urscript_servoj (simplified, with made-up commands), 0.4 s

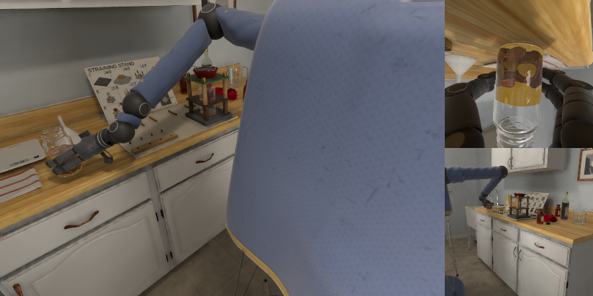R joints 100 2 -121 105 -10 -49 36, 778 370 985, 67 62 -41, -68 73 0, 75, tips 0 -50 176, 15 49 178, -15 47 178. Torso joints 696. Base. Camera -110 419 1426, 64 -57 -52, -68 -73 -2
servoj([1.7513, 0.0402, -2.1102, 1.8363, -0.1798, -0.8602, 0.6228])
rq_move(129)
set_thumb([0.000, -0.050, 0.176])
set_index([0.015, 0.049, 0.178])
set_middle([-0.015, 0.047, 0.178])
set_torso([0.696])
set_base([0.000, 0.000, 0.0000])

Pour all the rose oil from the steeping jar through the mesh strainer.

servoj([1.8283, 0.1403, -2.0661, 1.9344, -0.2523, -0.8289, 0.6612])
rq_move(154)
set_thumb([0.000, -0.013, 0.167])
set_index([0.015, 0.019, 0.172])
set_middle([-0.015, 0.016, 0.171])
set_torso([0.698])
set_base([0.000, 0.000, -0.0001])
